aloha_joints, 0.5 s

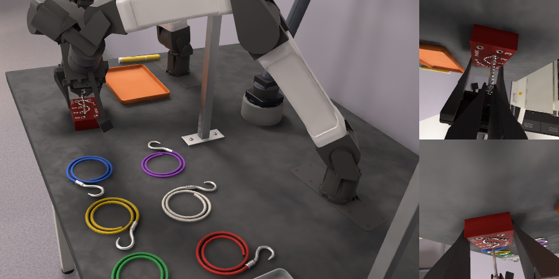R joints 6 8 122 37 57 -68, 371 -208 779, 13 56 -82, -98 21 -1, 60. L joints 44 41 67 38 49 -45, 391 -139 840, -15 -76 -63, 98 -20 0, 11. Camera 655 660 1274, -51 -67 -55, -83 56 9
[0.764, 0.723, 1.166, 0.670, 0.857, -0.786, 0.14, 0.106, 0.135, 2.132, 0.650, 0.994, -1.189, 0.80]

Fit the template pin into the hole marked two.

[0.766, 0.758, 1.101, 0.699, 0.860, -0.776, 0.08, 0.106, 0.135, 2.132, 0.650, 0.994, -1.189, 0.73]
